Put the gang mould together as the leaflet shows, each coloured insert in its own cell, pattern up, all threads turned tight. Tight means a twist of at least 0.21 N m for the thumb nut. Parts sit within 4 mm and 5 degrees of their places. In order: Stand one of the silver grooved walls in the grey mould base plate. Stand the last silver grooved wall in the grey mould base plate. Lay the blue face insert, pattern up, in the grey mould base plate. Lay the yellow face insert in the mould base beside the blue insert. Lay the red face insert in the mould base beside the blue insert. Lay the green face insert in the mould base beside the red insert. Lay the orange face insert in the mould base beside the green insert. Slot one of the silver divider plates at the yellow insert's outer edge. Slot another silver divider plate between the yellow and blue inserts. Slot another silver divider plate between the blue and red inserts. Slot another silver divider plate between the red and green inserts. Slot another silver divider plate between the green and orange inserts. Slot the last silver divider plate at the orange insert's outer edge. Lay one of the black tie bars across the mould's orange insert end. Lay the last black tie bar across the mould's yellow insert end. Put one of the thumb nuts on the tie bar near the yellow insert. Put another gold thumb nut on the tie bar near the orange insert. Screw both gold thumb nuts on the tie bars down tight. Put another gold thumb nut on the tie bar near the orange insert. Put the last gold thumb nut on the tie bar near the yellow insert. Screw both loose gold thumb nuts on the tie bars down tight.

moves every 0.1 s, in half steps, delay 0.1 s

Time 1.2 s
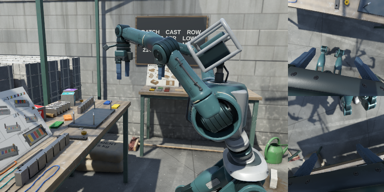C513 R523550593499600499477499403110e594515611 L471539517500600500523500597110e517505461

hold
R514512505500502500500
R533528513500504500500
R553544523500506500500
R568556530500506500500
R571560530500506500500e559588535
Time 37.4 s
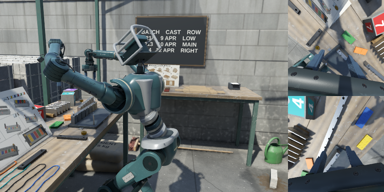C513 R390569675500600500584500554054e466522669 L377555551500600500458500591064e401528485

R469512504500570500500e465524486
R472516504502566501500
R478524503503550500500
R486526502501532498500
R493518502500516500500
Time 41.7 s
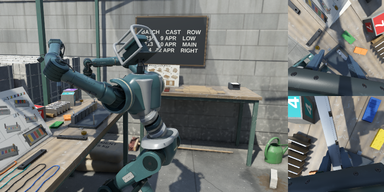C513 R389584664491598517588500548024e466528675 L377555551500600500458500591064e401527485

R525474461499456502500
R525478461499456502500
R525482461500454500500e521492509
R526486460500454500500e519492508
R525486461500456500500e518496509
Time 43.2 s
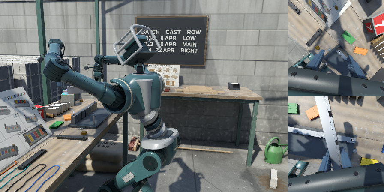C513 R409578632482598495472500596024e478528683 L377555551500600500458500591064e401528485

R528490461500454500500e499502502
R527490462499456502500e497504500 L501500498
R528490461499456502500e496502499
R528492461500454500500e492502497
R528494461500454500500e489502494
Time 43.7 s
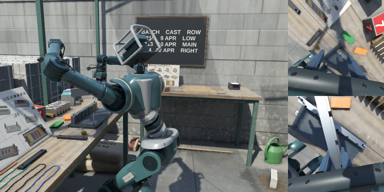C513 R417577622485598487433500574024e477530683 L377555551500600500458500591064e401527485

R529496462500456500500e488506496
R528502464500456500500e485508496
R529512462500454500500e482510494
R527528462500456500500e481514495
R524544466498460499500e478522496
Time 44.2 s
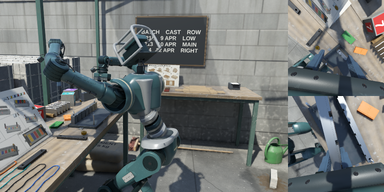C513 R425580610493598482406500534024e471533681 L377555551500600500458500591064e401527485

R517550478498474499500e481524498
R509546489500488500500e488522503
R504524498e495514504
R503504500e502504504
Re503496500
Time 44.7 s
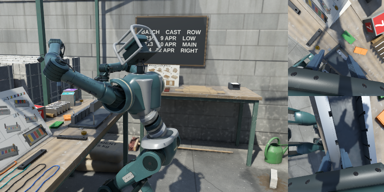C513 R429592606497598481401500517024e468538681 L377555551500600500458500591064e401527485

hold
hold
R498492496
R499494492500498503500
R499496489
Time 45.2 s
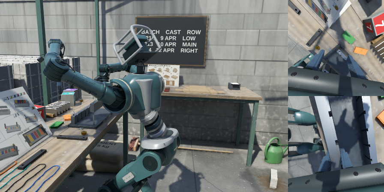C513 R428592606497598481401500517024e468538681 L377555551500600500458500591064e401527485

R500496490
R499498494
R500502500500500500500
R502504501
R502506501
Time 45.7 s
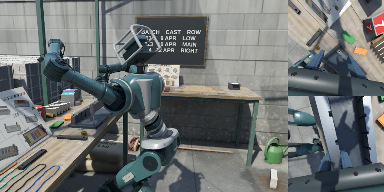C513 R428593604496598481401499516024e466538680 L377555551500600500458500591064e401527485

R500492500500500500500
R500492500501500498500
R500494500
hold
R502494501502500501500
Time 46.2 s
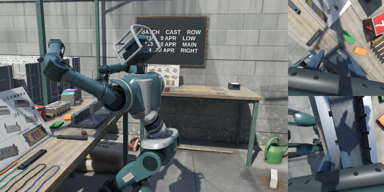C513 R428594604496598480401500516024e466539680 L377555551500600500458500591064e401528485

hold
hold
R502492501504500498500
R502492501506500499500
R500494500506500499500
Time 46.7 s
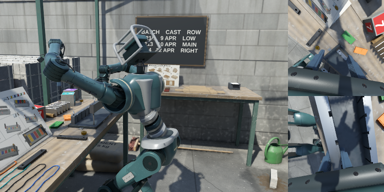C513 R428593604496598480401500516024e466539680 L377555551500600500458500591064e401527485

hold
R498498499
R501500498
hold
R504498501
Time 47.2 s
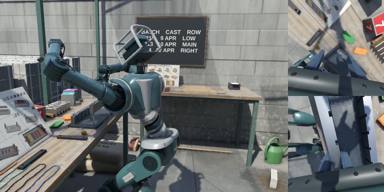C513 R428594603497598481401500516024e466538680 L377555551500600500458500591064e401527485

R504500501
R506500502
R505500504
R504500505
R501500506
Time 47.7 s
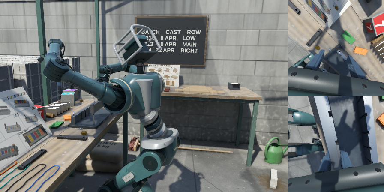C513 R429594603496598482401499517024e466538680 L377555551500600500458500591064e401527485

R498502506
R496502505
R495502504
R494502501
R495500496
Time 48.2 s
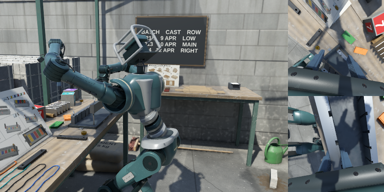C513 R428594604497598483401500516024e466538680 L378555551500600500458500591064e401527485

R498494493
hold
R501492493
R503492492
R502494494
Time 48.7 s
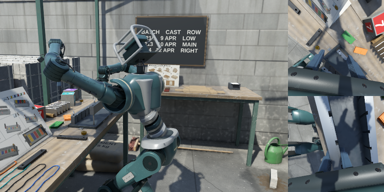C513 R428595604497599483401500516024e465539679 L377555551500600500458500591064e401527485

R502496497
hold
hold
hold
R501494496
R501498496497502500500
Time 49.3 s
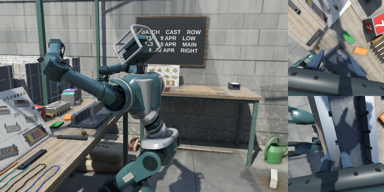C513 R428596604497599483401499516024e465539680 L377555551500600500458500591064e401527485

R499502494
hold
hold
hold
R501494496
R500500497
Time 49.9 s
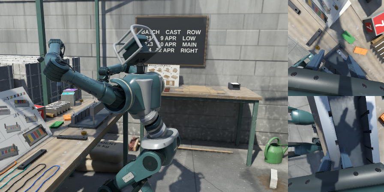C513 R428597604497598483401500516024e465540680 L377555551500600500458500591064e401527485

R500502497
R500500497500500500500
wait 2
R501498496
hold
R502498497
hold
R503498500
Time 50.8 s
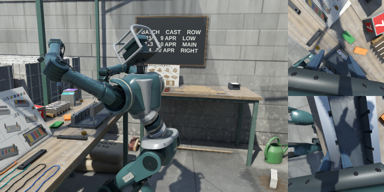C513 R428598604496598482401499516024e465540680 L377555551500600500458500591064e401527485

hold
R502500501
R500500500
hold
R498500499
hold
R498500496
hold
R501500496
hold
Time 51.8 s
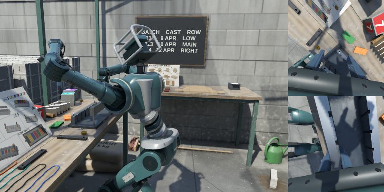C513 R428598604497598482401500516024e465540680 L378555551500600500458500591064e401527485

R500502497
R501504498
hold
R500494500500500500500
hold
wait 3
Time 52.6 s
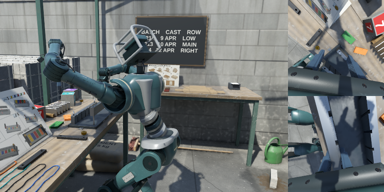C513 R428598604497598482401499516024e465541681 L377555551500600500458500591064e401528485

hold
R500492500
R500490500
R500484500
R500482500
R500482500
R500484500
R500484500
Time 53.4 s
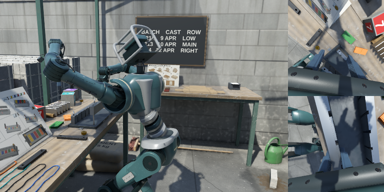C513 R428596604497598482401499516024e466540680 L377555551500600500458500591064e401527485

R500484500
R500484500
R498488499
R497492498
R498496496
